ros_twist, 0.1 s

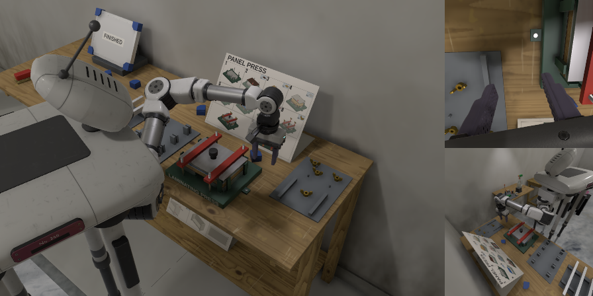R 663 -58 141, -1 1 -100, -44 90 1, 55. Base. Camera -38 -783 1029, 45 62 -65, 80 -59 -1

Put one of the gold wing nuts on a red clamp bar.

twist: {linear: {x: 0.167, y: -0.229, z: -0.018}, angular: {x: 0.03, y: 0.04, z: 0.38}}
gripper: {position: 0.055}
cmd_vel: {linear: {x: 0.000, y: 0.000}, angular: {z: 0.00}}
